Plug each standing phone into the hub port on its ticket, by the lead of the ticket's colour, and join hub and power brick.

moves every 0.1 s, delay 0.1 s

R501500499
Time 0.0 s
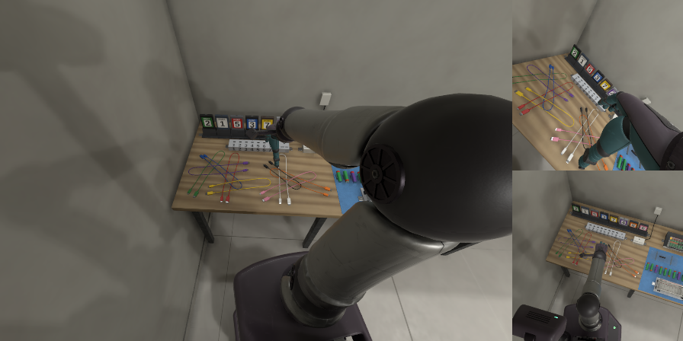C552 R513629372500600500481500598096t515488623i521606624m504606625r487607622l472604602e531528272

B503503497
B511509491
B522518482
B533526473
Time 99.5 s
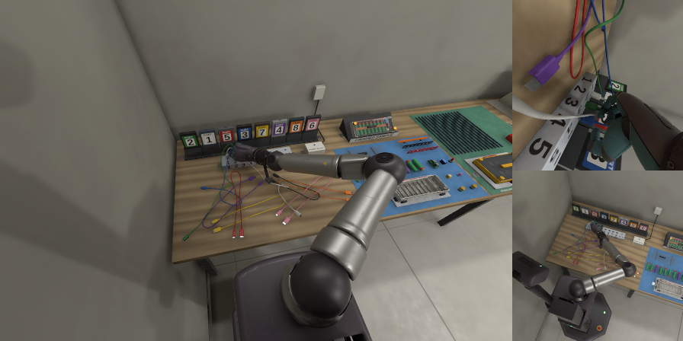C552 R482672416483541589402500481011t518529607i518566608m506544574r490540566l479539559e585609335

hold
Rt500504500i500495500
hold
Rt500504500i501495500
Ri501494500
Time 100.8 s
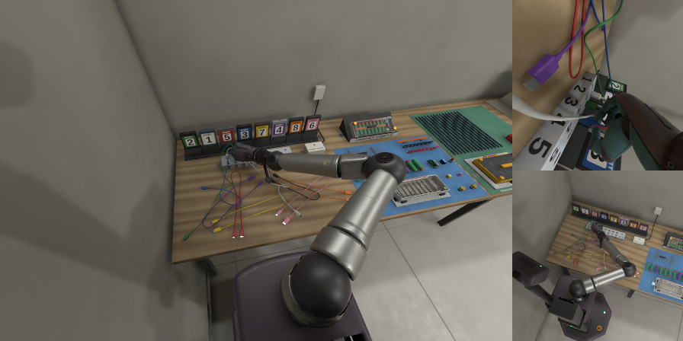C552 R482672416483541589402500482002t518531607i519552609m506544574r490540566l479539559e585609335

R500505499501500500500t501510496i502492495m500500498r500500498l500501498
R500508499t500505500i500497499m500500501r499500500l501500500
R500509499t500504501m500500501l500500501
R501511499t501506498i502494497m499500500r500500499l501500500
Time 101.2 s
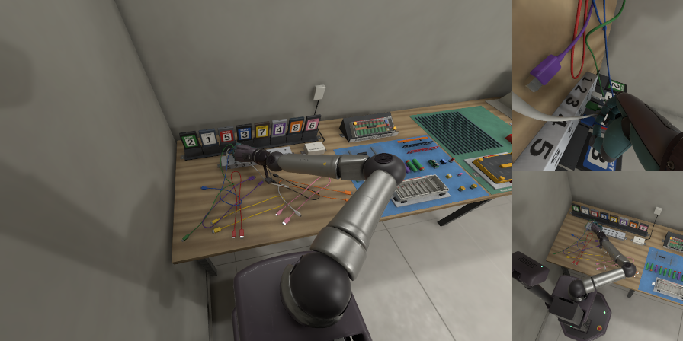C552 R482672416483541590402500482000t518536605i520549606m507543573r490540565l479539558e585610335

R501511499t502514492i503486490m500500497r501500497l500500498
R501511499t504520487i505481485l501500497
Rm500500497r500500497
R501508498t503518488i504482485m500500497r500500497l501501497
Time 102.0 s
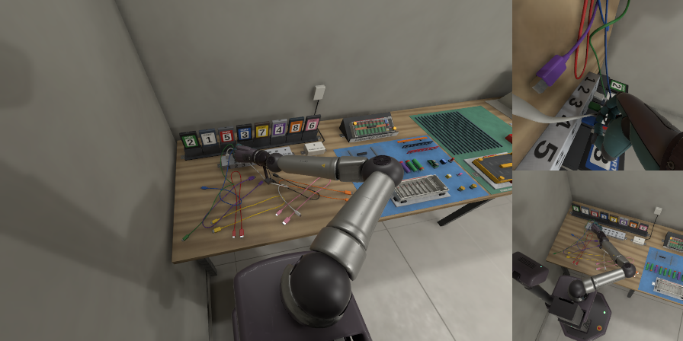C552 R481674417483540590402500482000t517539605i520548606m507543567r491540560l479540554e585612335

Rm500500497r499501498l500501498
hold
Rm500501498l500501499
Rr500501499l500501499
Rm500501499
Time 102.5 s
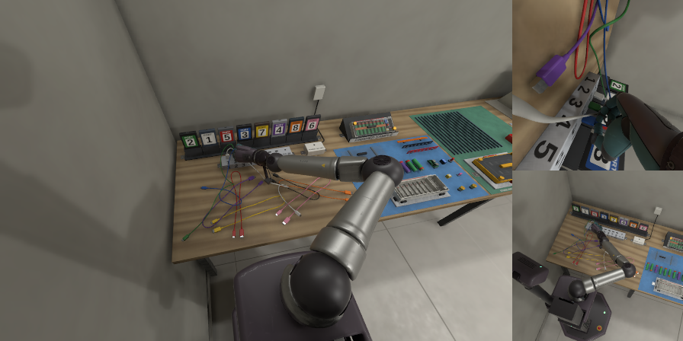C552 R481674417483540590402500482000t517539605i520548606m507544563r490541557l478541552e585612336

R500500500500500500500i504482486
R500502499t503512493i503490491m500500502r500500501l500500501
R501504498t501499500i499506499m500500504r500499506l500499503
R501503497500500500500t501490502i498517501m500498508r500499505l501498507
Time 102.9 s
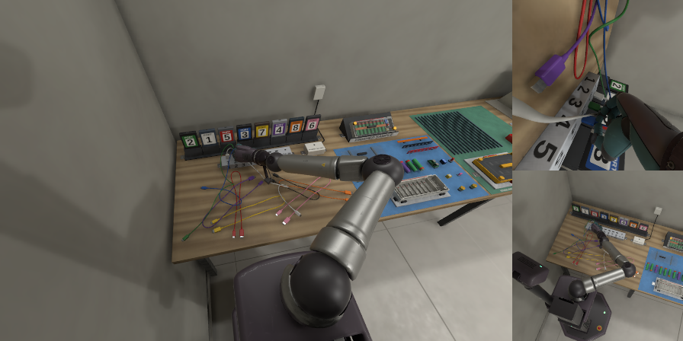C552 R481673417484541590402500482000t517539605i520548606m507545564r490541557l478541552e585612335

R501500496t501488503i497518502m500499509
R499499495t501489503i498517502r500500502
R500496495t500496500i499511501m500500502r500500502l500500502
R500493491i499509501m500500501r500500502
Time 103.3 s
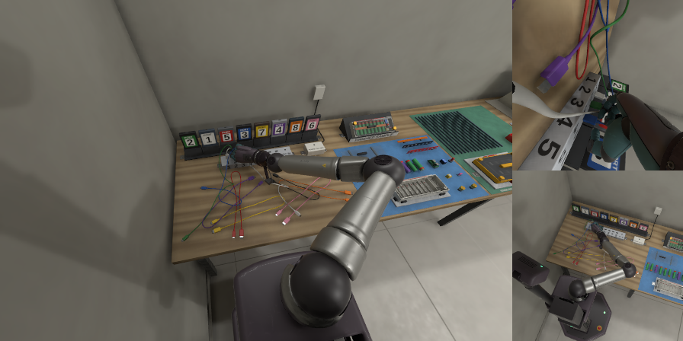C552 R482674416484541590402500482013t518527607i518567607m507543573r490540563l479539558e586611334

R501490486r500500502
R503484480i499504501r500500502
R505478477500500500500i500498501r500500502
R506473475498498499500i501494500e506461488
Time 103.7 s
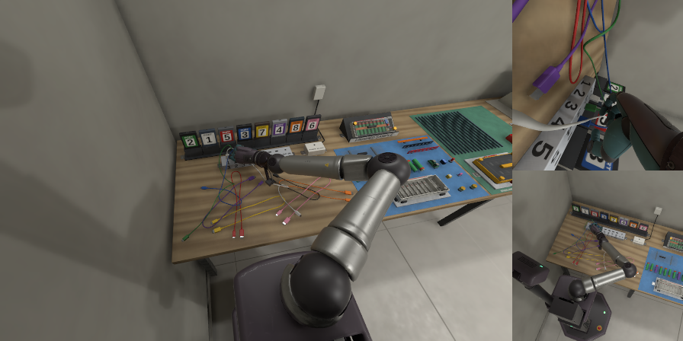C552 R483671412483541590402500482016t518527606i517573608m507543574r490540565l479540559e587608333

R505471475496495499500e506461486
R505473478493492498500
R504477483491489497500
R504483488488485495500
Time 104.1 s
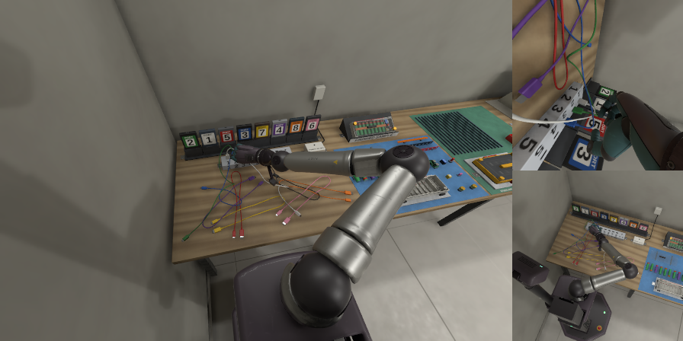C552 R484662405479545587403500476013t517527606i518567608m507543574r490540566l479540559e589597329

R504486492487483494500
R504489494485481494500
R503489494485481493500
R503491493485481492500
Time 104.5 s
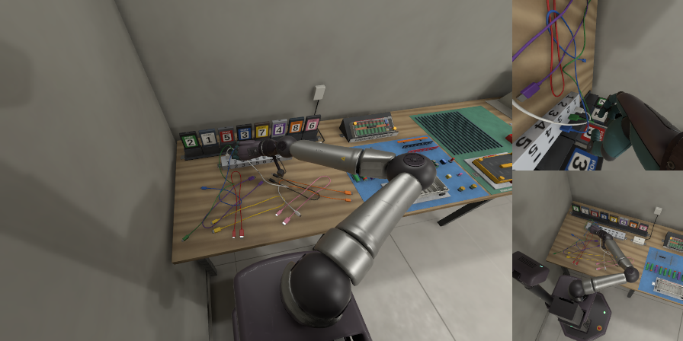C552 R484659402468558575409501459013t518527606i518567608m507543574r490540566l479540559e593600326

R502491492486480491500
R501492492486480491500e485506516
R501493492486480490500e481507519
R500494492486481489500e478506521
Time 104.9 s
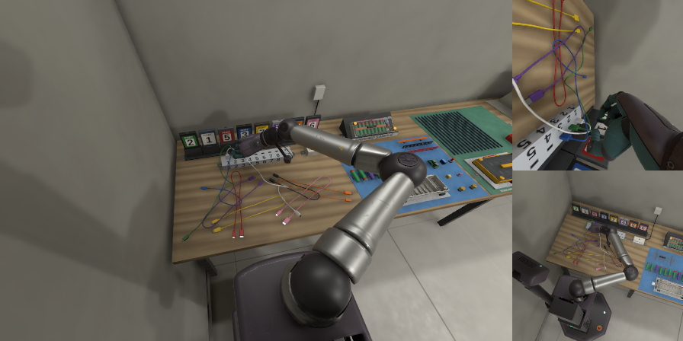C552 R485657399460572557419501441013t517527606i518567608m507543574r490540566l479540559e591602329

R500495492487481488500e474499522
R500496491488481488500e470492523
R500497491489481487500e467489523
R500498491490481487500
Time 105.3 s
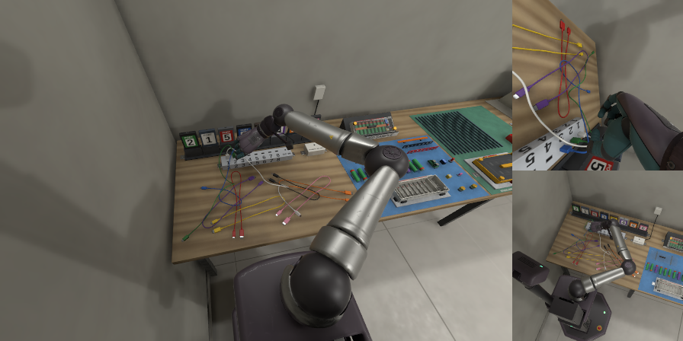C552 R485656395460585535435501424013t517527606i518567608m507543574r490540566l479540559e581602337

R500499491490481486500
R499500490491480485500
R499501490492480485500
R499502490493481485500
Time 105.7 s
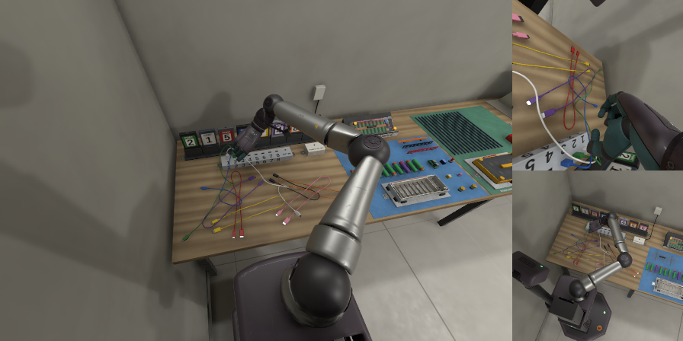C552 R485656393466592520451501413013t517527606i518567608m507543574r490540566l479540559e573600342

R499503491494481484500
R499505491494481484500
R499506491495481483500
R499508491496481483500
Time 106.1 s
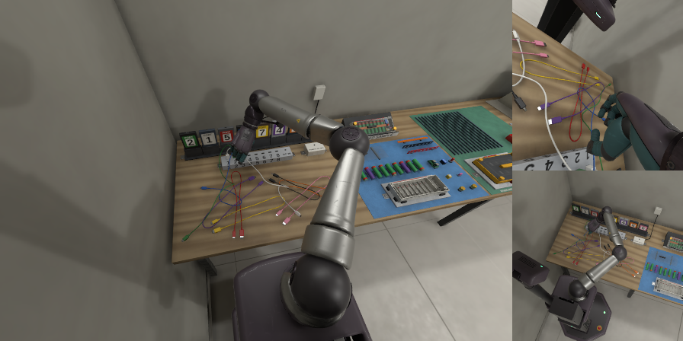C552 R485658389479598507470501405013t517527606i518567608m507543574r490540566l479540559e561597348

R499509490497481483500e457493510
R499510491498481483500
R500511491499481483500
R500512491500480483500
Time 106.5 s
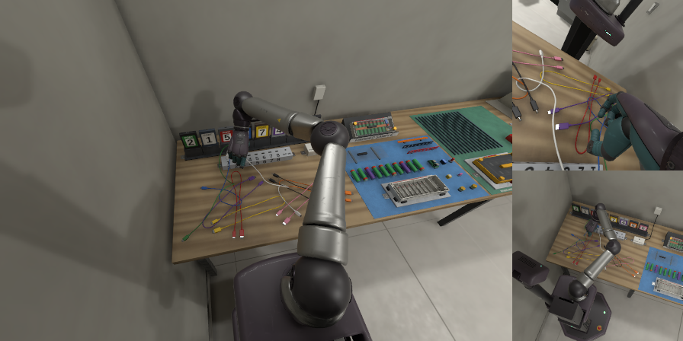C552 R485661386496600501491501400013t517527606i518567608m507543574r490540566l479540559e548596351

R500514491501480483500
R500516492502481483500
R500518492502481483500e465499501
R501520493503481483500e462496500
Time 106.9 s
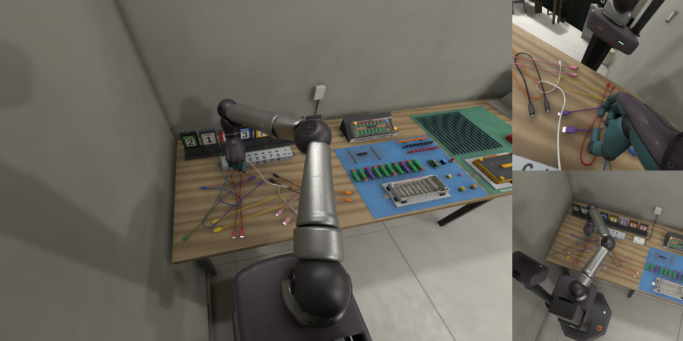C552 R486666384516599503514501401013t517527606i518567608m507543574r490540566l479540559e534595353

R501521493504480484500e461492498
R502523494505481484500e461491496
R502524495506481485500e464495496
R503523495506483486500e467497496
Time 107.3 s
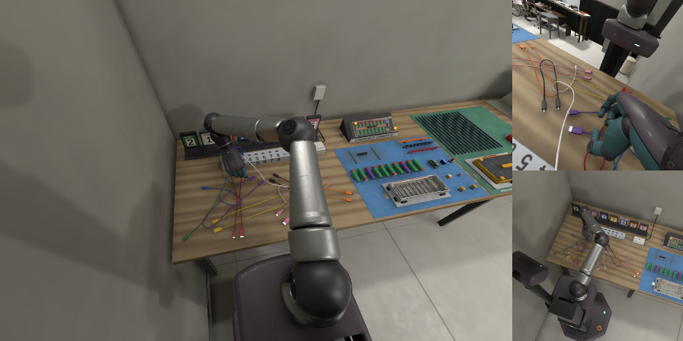C552 R487672383530595511532501405013t517527606i518567608m507543574r490540566l479540559e526593353

R503520496505484488500e473499496
R503516497504488490500
R502512498503491493500
hold
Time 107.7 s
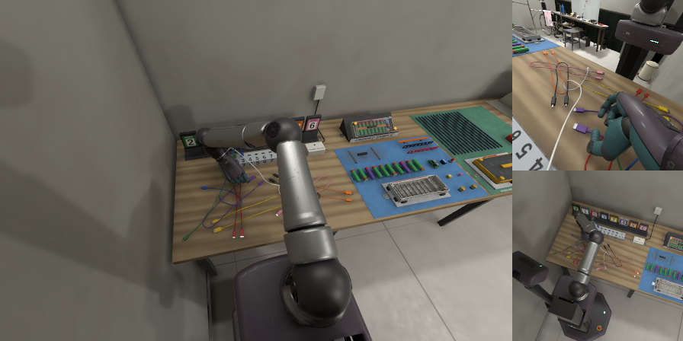C552 R488679382540589521547500412013t517527606i518567608m507543574r490540566l479540559e517592352

hold
hold
hold
R504504500500501500500
R507508503500503500500
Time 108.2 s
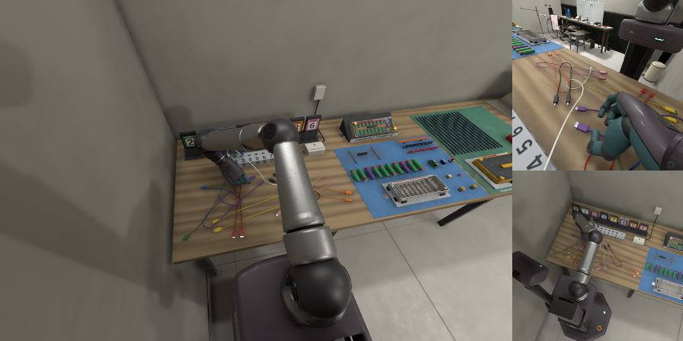C552 R488680382541588524550500414013t517527606i518567608m507543574r490540566l479540559e515593352

R512515506500506500500
R514520507500508501500
R513521506
R509519504500504501500
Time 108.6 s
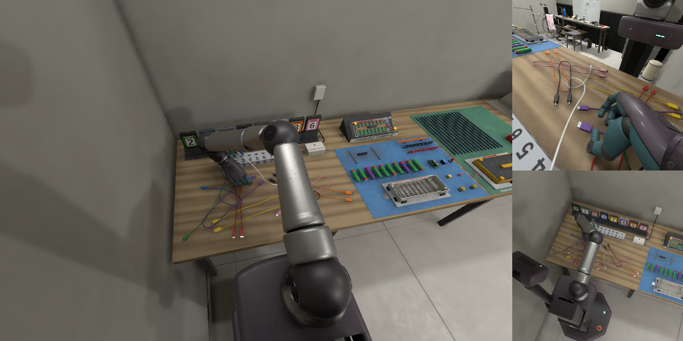C552 R491684384542588521546500411013t517527606i518567608m507543574r490540566l479540559e515596353

R505515502
R502511501
hold
R501503499
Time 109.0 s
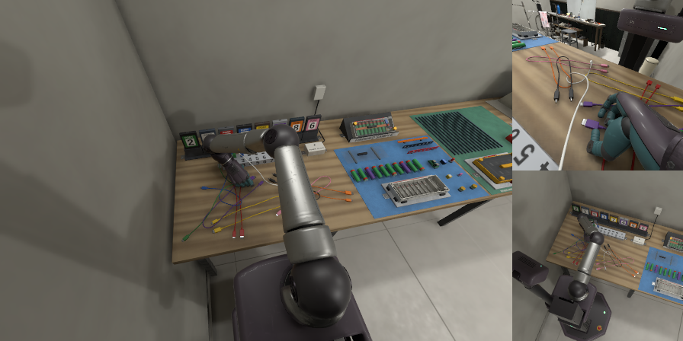C552 R493689385542588520543500410013t517527606i518567608m507543574r490540566l479540559e516600353

hold
hold
Rt500502500i500495500
R501501499
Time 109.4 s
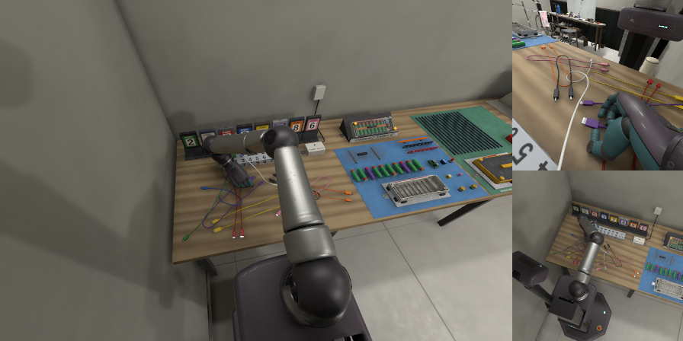C552 R492690385542588520543500410013t518527606i518567608m507543574r490540566l479540559e516600354

Rt499503500i500495500
R501502500t500503500i501495500
Ri501495500
Rt500503500i501495500
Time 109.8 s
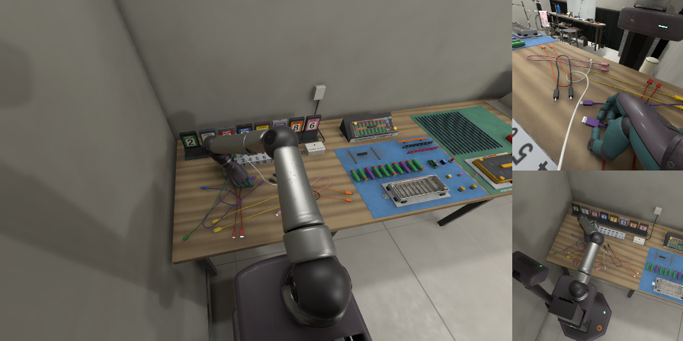C552 R492690385542588520543500410006t518531606i518560608m507543574r490540566l479540559e516601354

Rt500504498i501496498r500500499
Rt501513494i502488493m500500497r500500497l500500498
Rt502521488i504481487
R502501499t502522487i504479486m500500497r500500497l501500497
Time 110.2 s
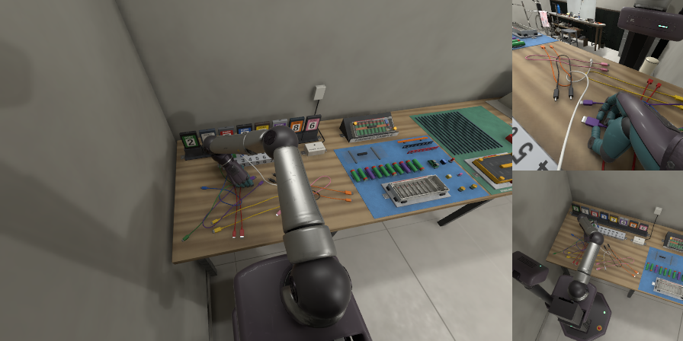C552 R492690385542588520543500410004t519532606i519559607m507543572r490540564l479540558e516601354

Rm500500497r500500497
Rt501522486m500500497r500500497l501501498
Rm500500497r500500497l500500498
Rm500500497r500500497l500500498
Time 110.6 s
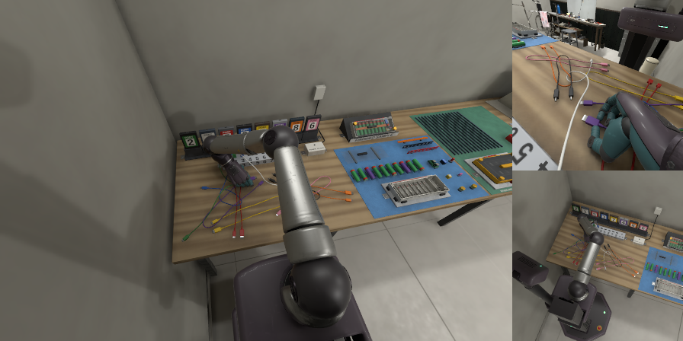C552 R493690385542588520543500410003t520533607i518559607m507543568r490540561l479540555e516601354

hold
Rt501522486m500500497r500501498l500501498
hold
R501499499
R501498499m500501498r499501499l500501499
R501493499500501500500
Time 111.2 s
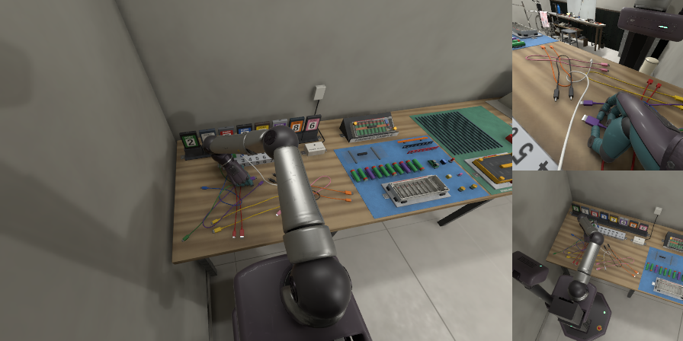C552 R493690385542588520543500410003t520533607i518559608m507543564r490541558l479541552e516601354

R502486500500502501500t501520487i505480487m500501499r500501499l500501499
R503476502500504503500t500516491i503483490m500501499r500501498l500501498
R504467504499507506500t499512494i502487493m500501498
R506460506497511510500t499510495i502489494m500501499r500501499l500500499
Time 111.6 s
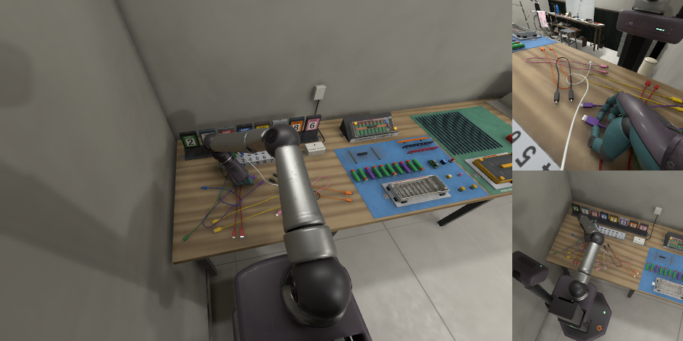C552 R493686385542589519541500409004t519533607i518559608m507545562r490542556l478542550e518597353

R507455509496514513500r500502500
R509454511496516515500t500510494m500500501r500501500
R509454513496518516500
R509457513497519517500
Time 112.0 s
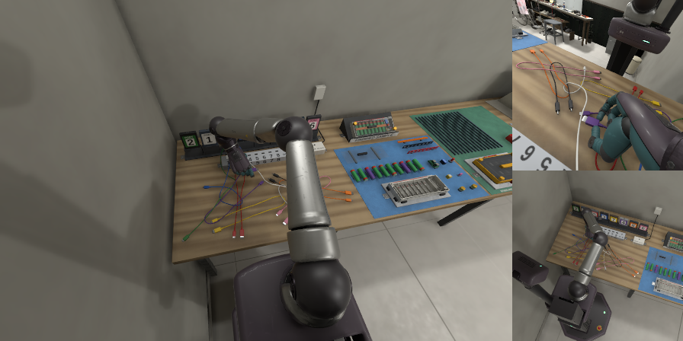C552 R494674387533594511529501404004t518533607i518559608m507546562r490543555l478542550e525592353

R509460513498519517500
R508463514499519517500t501511494i503488493l501500501
R507466514500519518500t501513493i503486491
R507470514500519518500t501516491i502484489
